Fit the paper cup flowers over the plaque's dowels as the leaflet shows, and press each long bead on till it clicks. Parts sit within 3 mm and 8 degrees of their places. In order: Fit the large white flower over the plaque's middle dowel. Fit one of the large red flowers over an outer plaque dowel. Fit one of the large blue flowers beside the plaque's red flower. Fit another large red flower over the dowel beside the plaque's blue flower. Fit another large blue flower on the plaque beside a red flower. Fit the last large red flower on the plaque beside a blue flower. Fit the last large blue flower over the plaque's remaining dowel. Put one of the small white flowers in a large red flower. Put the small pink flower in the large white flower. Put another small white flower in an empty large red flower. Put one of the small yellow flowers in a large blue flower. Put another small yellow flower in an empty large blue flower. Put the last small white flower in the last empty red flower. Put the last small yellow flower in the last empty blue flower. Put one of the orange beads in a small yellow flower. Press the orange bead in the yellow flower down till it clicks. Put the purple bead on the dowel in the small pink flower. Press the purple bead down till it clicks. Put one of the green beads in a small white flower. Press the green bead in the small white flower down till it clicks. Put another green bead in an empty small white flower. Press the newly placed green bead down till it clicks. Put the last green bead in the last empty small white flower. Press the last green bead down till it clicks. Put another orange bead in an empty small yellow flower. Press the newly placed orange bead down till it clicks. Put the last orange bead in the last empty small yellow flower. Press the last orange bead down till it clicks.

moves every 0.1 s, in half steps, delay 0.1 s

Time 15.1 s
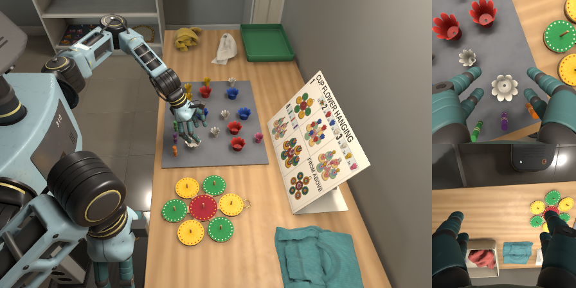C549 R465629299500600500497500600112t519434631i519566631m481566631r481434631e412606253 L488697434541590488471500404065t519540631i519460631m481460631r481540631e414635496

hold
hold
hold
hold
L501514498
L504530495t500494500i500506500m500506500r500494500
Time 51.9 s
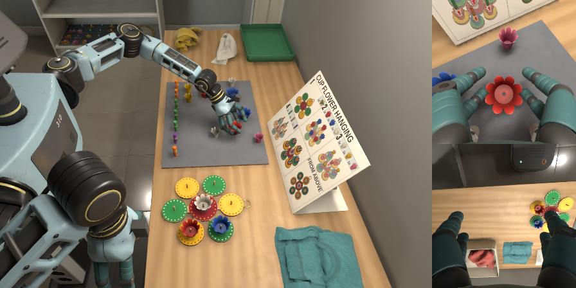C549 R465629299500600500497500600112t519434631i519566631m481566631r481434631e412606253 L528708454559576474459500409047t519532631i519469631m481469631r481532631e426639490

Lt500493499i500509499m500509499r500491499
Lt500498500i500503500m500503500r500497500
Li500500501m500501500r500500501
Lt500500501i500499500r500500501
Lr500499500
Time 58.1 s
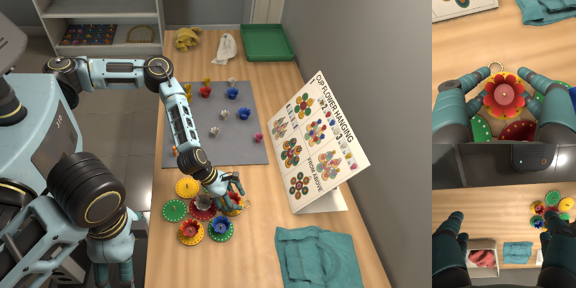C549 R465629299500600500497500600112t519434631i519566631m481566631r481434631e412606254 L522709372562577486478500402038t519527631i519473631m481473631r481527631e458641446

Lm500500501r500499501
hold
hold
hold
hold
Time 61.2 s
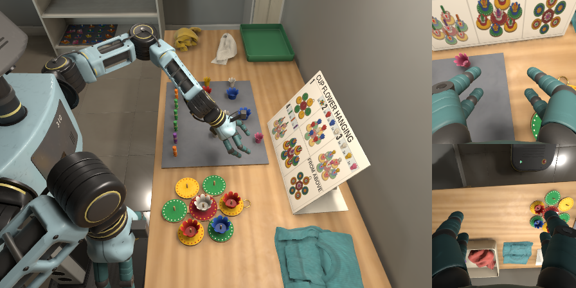C549 R465629299500600500497500600112t519434631i519566631m481566631r481434631e412606253 L530690423564577497496499400065t519541631i519459631m481459631r481541631e441631477

L518502640500484500500
L519504639501484498500e459502537
L519506639501484498500e468502528
L519510639501486498500e472502524
L517514638500486500500
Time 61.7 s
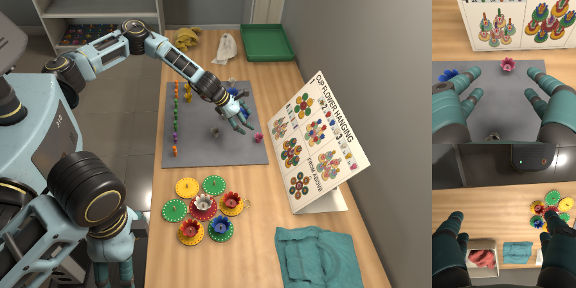C549 R465629299500600500497500600112t519434631i519566631m481566631r481434631e412606254 L533691448564576503505499400065t519541631i519459631m481459631r481541631e434632484

L515518633500486500500
L514522625500486500500
L512526605501488498500
L507530582503490500500
L504528556
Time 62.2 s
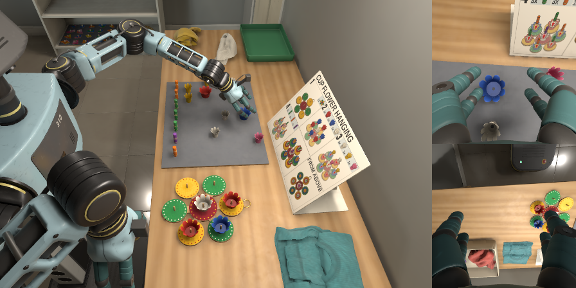C549 R465629299500600500497500600112t519434631i519566631m481566631r481434631e412606253 L537696474564577509514499401065t519541631i519459631m481459631r481541631e430634487

hold
hold
hold
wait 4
L500498497
hold
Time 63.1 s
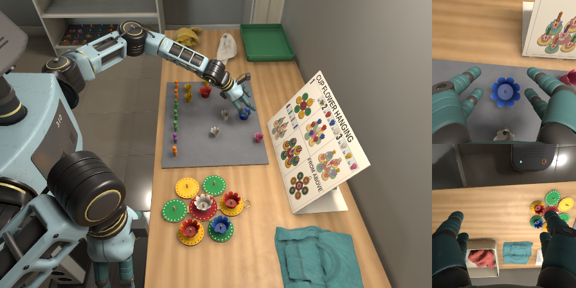C549 R465629299500600500497500600112t519434631i519566631m481566631r481434631e412606253 L538699478563577510516500401065t519541631i519459631m481459631r481541631e430635487

hold
hold
hold
L500514497
L502530497498500499500t500494500i500505500m500506500r500494500
L502544497t500488500i500511500m500512500r500488500
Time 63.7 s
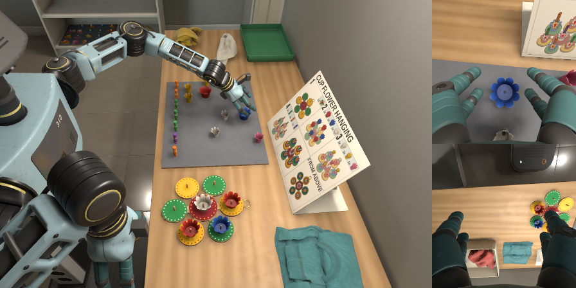C549 R465629299500600500497500600112t519434631i519566631m481566631r481434631e412606253 L538699478563577510516500401065t519541631i519459631m481459631r481541631e431635487

L502550497t500493500i500507500m500507500r500493500
L500546497t500496499i500506499m500506499r500494499
L498538499t500497500i500504500m500504500r500496500
L497524500i500505499m500505499r500495499
Li500503500m500502500r500498500
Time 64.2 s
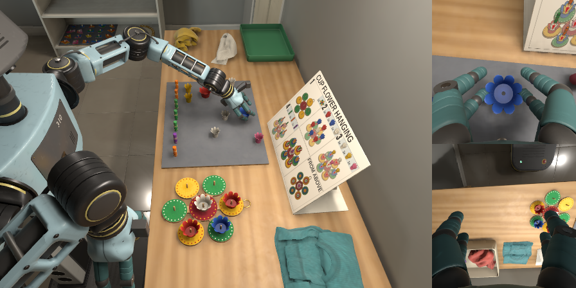C549 R465629299500600500497500600112t519434631i519566631m481566631r481434631e412606253 L539709477564576510516499401045t519530631i519469631m481469631r481531631e433639485

Lt500497499i500506499m500505499r500495499
Lt500499500i500501500m500500501r500500501
Lt500496499i500505499m500505499r500495499
Lt500493499i500509498m500510498r500490498
L498490499t500500501i500499500m500501500r500499500
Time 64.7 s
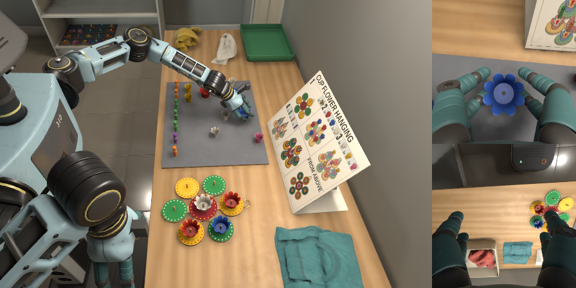C549 R465629299500600500497500600112t519434631i519566631m481566631r481434631e412606253 L539710477564576510516499401038t519527631i519473631m481472631r481528631e433640485

L498480499i500497501
L498462499t500504501r500501501
L497450500
L497458500
hold
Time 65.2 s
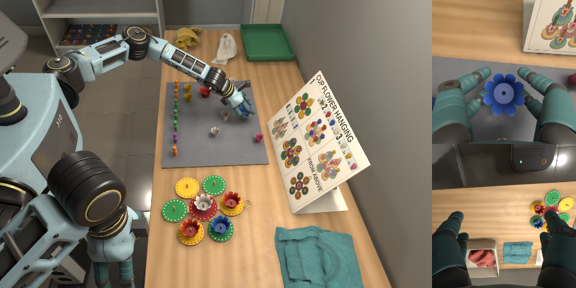C549 R465629299500600500497500600112t519434631i519566631m481566631r481434631e412606253 L539705477564576510516499401037t519527631i519474631m481473631r481528631e432638486

hold
L498496499
hold
hold
L491480488500502500500r500499499
L486462476500506500500
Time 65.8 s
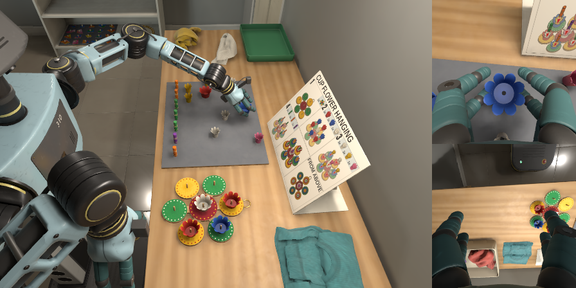C549 R465629299500600500497500600112t519434631i519566631m481566631r481434631e412606254 L539702477564576510516499401038t519527631i519473631m481473631r481528632e431637486

Re502498501 L471450452500514500500e479476514
L458450430500522500500r500499500
L446458407500530500500r500498500
L436466390500534500500
L431474380500538500500
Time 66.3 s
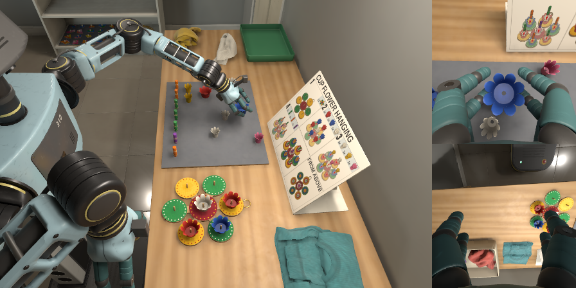C549 R465629299500600500497500600112t519434631i519566631m481566631r481434631e412606253 L532694465565576502504500400038t519527631i519473631m481473631r481527631e426633490

L429478374499538502500
L427484372499540502500m500501500
L425488371499540502500e492492504
L424494370499540502500
L424498370499540502500
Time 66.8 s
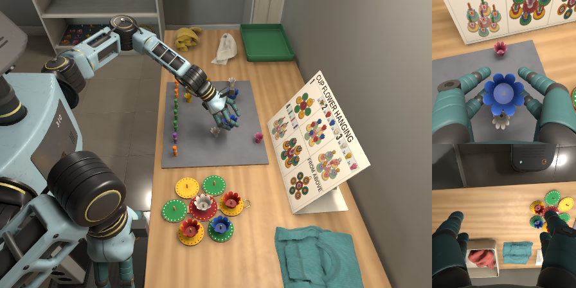C549 R465629299500600500497500600112t519434631i519566631m481566631r481434631e412606254 L520690443564576488481500402038t519527631i519473631m481472631r481527631e423633492

L424500370499542502500m500502500
L423502371499542502500
L424504373499542502500
L424506373500540500500e538492477
L424508373500540500500e545492472
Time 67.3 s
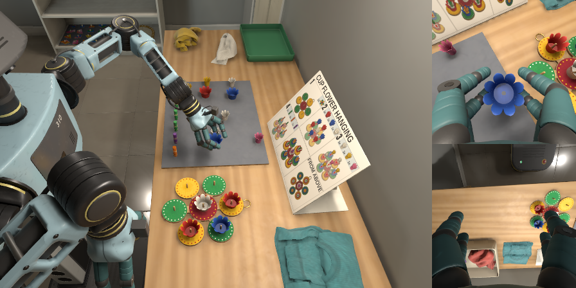C549 R465629299500600500497500600112t519434631i519566631m481566631r481434631e412606254 L504690414557577470453500412038t519527631i519473631m481473631r481527631e427632490

L423510371500540500500
L423514371499540502500r500499500
L424514373499540502500
L424518376499540502500
L426522377500540500500m500502499e562512439
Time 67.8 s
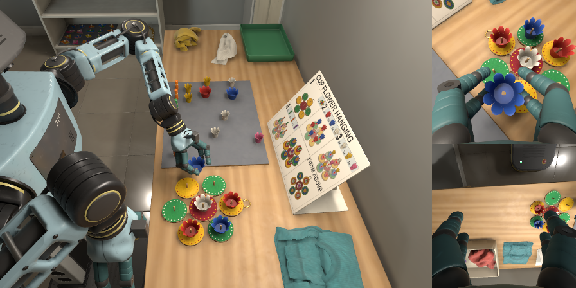C549 R465629299500600500497500600112t519434631i519566631m481566631r481434631e412605253 L489693389546577456431500428038t519527631i519473631m481473631r481527631e438633481

L430526385500538500500e560512435
L436530397500534500500e556514435
L448532417497526500500e543518442
L459534438497520500500m500501500e531522453
L475526463
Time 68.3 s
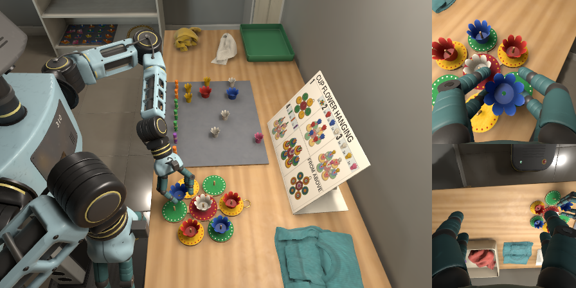C549 R465629299500600500497500600112t519434631i519566631m481566631r481434631e412606254 L477698369536577448417501444038t519527631i519473631m481473631r481527631e447635471

hold
L494506495m500501500
L496502499500502500500
hold
hold
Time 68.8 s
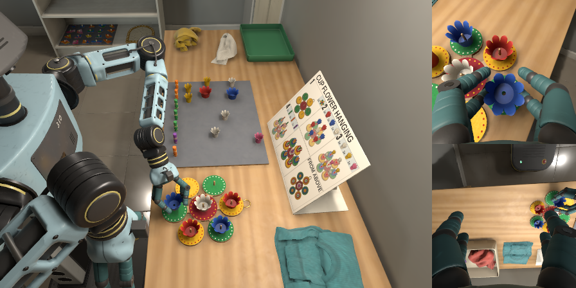C549 R465629299500600500497500600112t519434631i519566631m481566631r481434631e412606254 L474701364533577445414500449038t519527631i519473631m481473631r481527631e449637467

L496504502m500501500
L495512504
L495516504
L498520503
L498524503
L499530502
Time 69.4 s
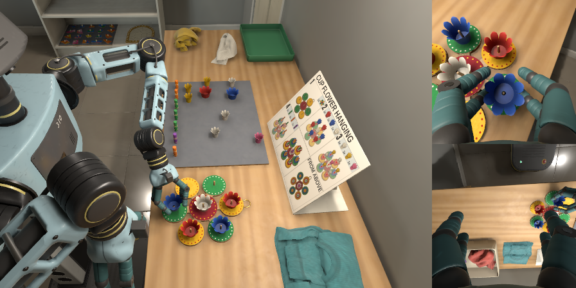C549 R465629299500600500497500600112t519434631i519566631m481566631r481434631e412606254 L474704364533577445414500449038t519527631i519473631m481473631r481527631e449639467

L499530502m500501500
L499526502
hold
Lr500498500
L499504502
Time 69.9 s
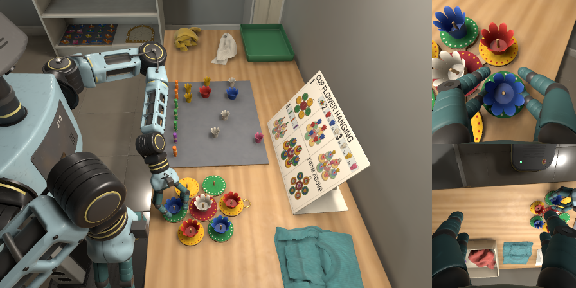C549 R465629299500600500497500600112t519434631i519566631m481566631r481434631e412606254 L474709364533577445414500449038t519527631i519473631m481473631r481527631e449642467

hold
hold
hold
hold
hold
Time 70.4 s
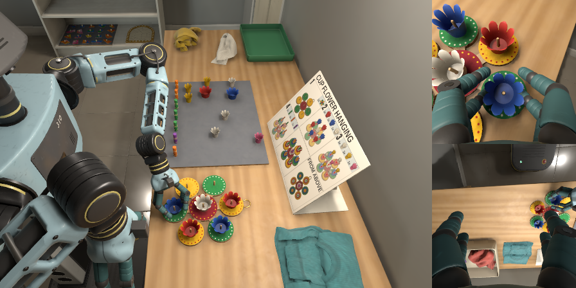C549 R465629299500600500497500600112t519434631i519566631m481566631r481434631e412606254 L474710364533577445414500449038t519527631i519473631m481473631r481527631e449643466

L498498503
Lr500499500
hold
Lr500499499
hold
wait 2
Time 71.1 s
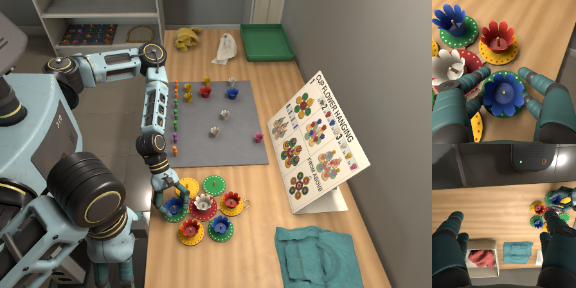C549 R465629299500600500497500600112t519434631i519566631m481566631r481434631e412606254 L474709364533577445414500449038t519527631i519473631m481473631r481527631e449642467

hold
hold
Lt500510500i500489500m500490500r500511500
L499496502t500514500i500486500m500484500r500517500
L499488502
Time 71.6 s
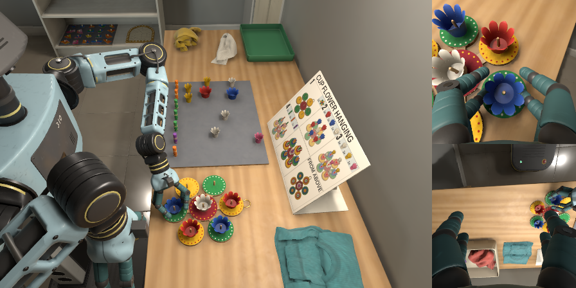C549 R465629299500600500497500600112t519434631i519566631m481566631r481434631e412606254 L474709364533577445414500449048t519532632i519469631m481469631r481531631e449642467

L499478502i500493500m500493500r500507500
L497462500
L499448504
L508440522500496500500
L520438546500492500500
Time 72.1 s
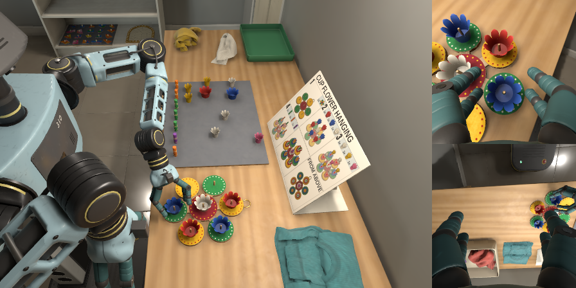C549 R465629299500600500497500600112t519434631i519566631m481566631r481434631e412606254 L474703365533577445414500449066t519541631i519460631m481459631r481542631e449640467

L535444578500484500500e456454560
L546454604500480500500
L551464623500476500500
L553474635500474500500
L552480639500474500500
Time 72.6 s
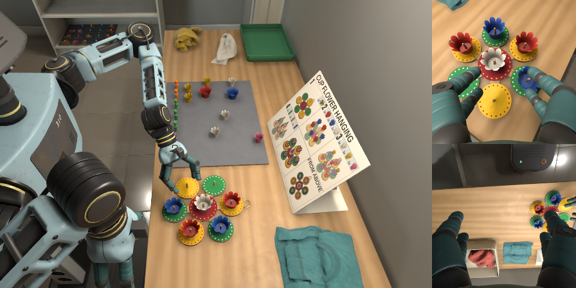C549 R465629299500600500497500600112t519434631i519566631m481566631r481434631e412606253 L482694382539577449421500439066t519541631i519459631m481459631r481542631e440632479

L548484641500474500500
L544488643500474500500
L541490643500472500500
L538494646500472500500
L533496647502472501500
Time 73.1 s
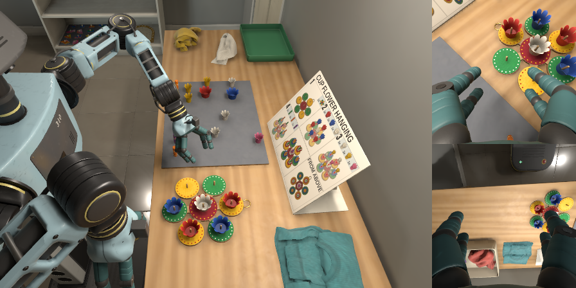C549 R465629299500600500497500600112t519434631i519566631m481566631r481434631e412606253 L493691413548576457434500425066t519541631i519459631m481459631r481542631e418632494

L529498649502472501500
L524498648503472500500
L522500648501472498500
L517500648501472498500
L513502649500472500500
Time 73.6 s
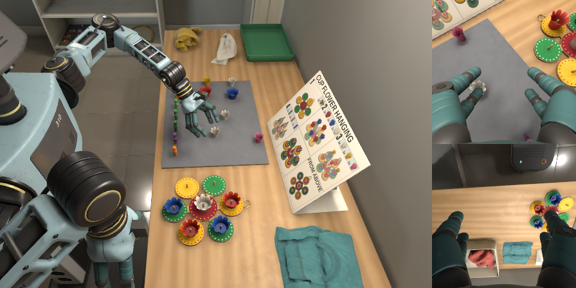C549 R465629299500600500497500600112t519434631i519566631m481566631r481434631e412606253 L498690439555577466448500415066t519541631i519459631m481459631r481542631e405635498

L507502650500472500500
L505504650503472500500
L500506650503472500500
L496508649503472500500e462510501
L492510648500472500500e466510499
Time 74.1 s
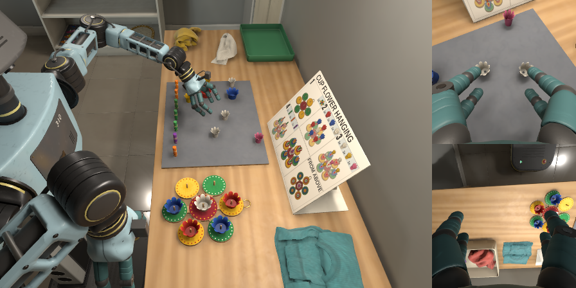C549 R465629299500600500497500600112t519434631i519566631m481566631r481434631e412606253 L500691472560577478466500406066t519541631i519459631m481459631r481542631e392637500

L487512647500474500500e471510498
L486514646500474500500e477508497
L482518638503476500500e484508498
L481522625503476500500e488506499
L483526601503480500500
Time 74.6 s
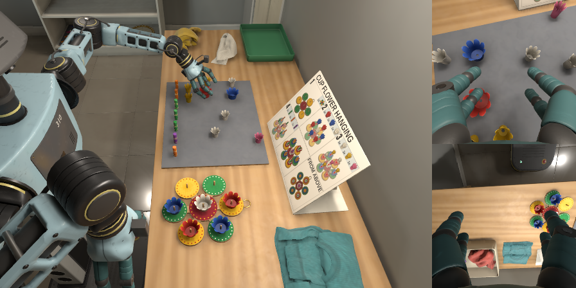C549 R465629299500600500497500600112t519434631i519566631m481566631r481434631e412606254 L498694498563577487481499402066t519541631i519459631m481459631r481542631e388638500

L485528575501486498500
L490520545
L494512524
L495504509502496501500
L498500503502498501500
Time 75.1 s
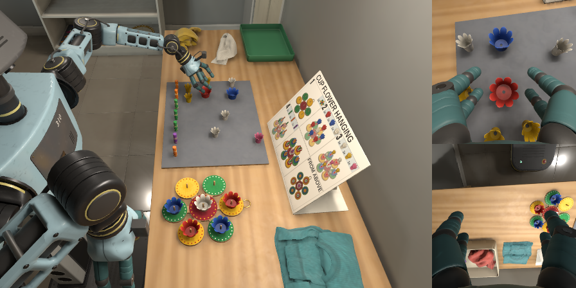C549 R465629299500600500497500600112t519434631i519566631m481566631r481434631e412606254 L496699511564576492488500401066t519541631i519459631m481459631r481542631e387639500

hold
L498498499
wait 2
L498498496
hold
L498498496
hold
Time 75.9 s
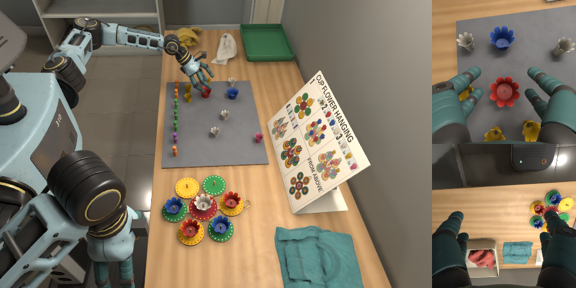C549 R465629299500600500497500600112t519434631i519566631m481566631r481434631e412606254 L496699511564577493489500401066t519541631i519459631m481459631r481542631e388639500

hold
L502514497
L506530495t500495500i500506500m500506500r500494501
L505544496t500489500i500511500m500512500r500487501
L502548497t500489500i500511500r500489500
L500544497t500497499i500506499m500505499r500494499
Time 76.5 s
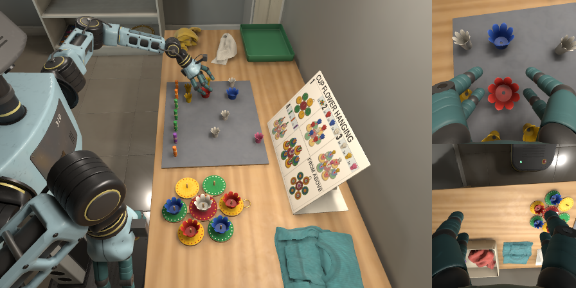C549 R465629299500600500497500600112t519434631i519566631m481566631r481434631e412606254 L497703510564577493489500401057t519536631i519464631m481463631r481537631e390638500

L497536500t500497500i500503500m500504500r500497500
L497524500t500497499i500504499m500505499r500495499
Lt500493499i500509498m500510498r500490498
Lt500490498i500514497m500514497r500485497
Lt500501500i500500501m500500501r500500501
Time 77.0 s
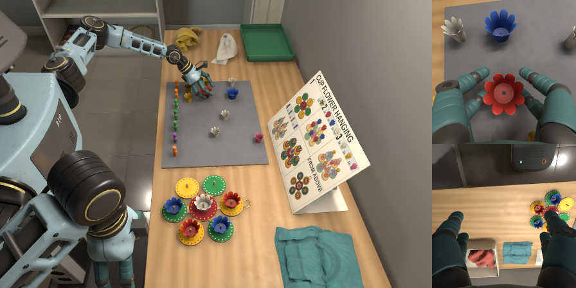C549 R465629299500600500497500600112t519434631i519566631m481566631r481434631e412606254 L497710510564577493489500401035t519527630i519475630m481473630r481527630e392638500

Lt500502501r500501501
L498498499
L498490499
L498478499m500501500
L498462499
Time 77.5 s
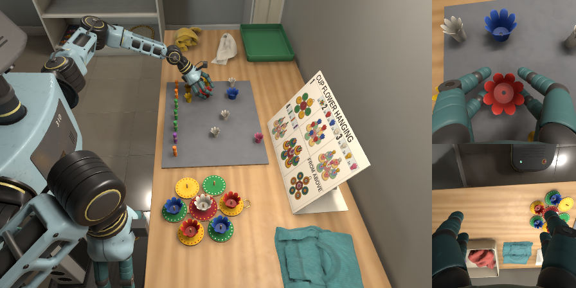C549 R465629299500600500497500600112t519434631i519566631m481566631r481434631e412606254 L497710510564577493489500401037t519527631i519474631m481472632r481528631e392638500

L498452499
L498460499
L498474499
hold
hold
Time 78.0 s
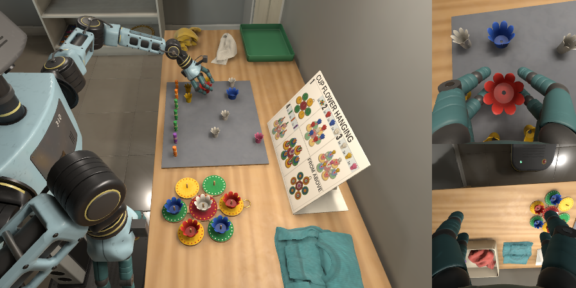C549 R465629299500600500497500600112t519434631i519566631m481566631r481434631e412606254 L497702510564577493489500401037t519527631i519473631m481472632r481528631e390638500

hold
hold
L497480488498502499500
L495462474498506499500
L492452448500512500500
L490450421500516500500
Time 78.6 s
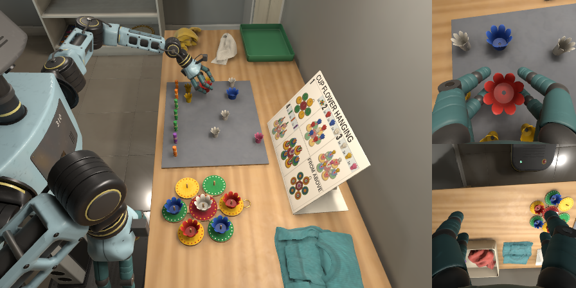C549 R465629299500600500497500600112t519434631i519566631m481566631r481434631e412606254 L497699508564576492487500401037t519527631i519473631m481472632r481528631e388638500

L489456397500522500500e480508497
L486464378500526500500
L486472368500530500500
L484478361500532500500
L482484360498532499500
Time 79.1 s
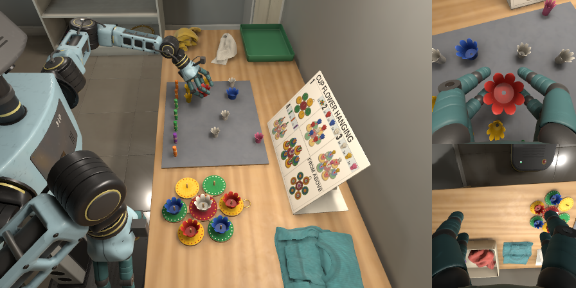C549 R465629299500600500497500600112t519434631i519566631m481566631r481434631e413606254 L495692489562577484474500403037t519527631i519473631m481472632r481528631e385639499

L482488357498532499500
L482492357498532499500
L482496357499532502500
L482498357499532502500
L482500357499532502500
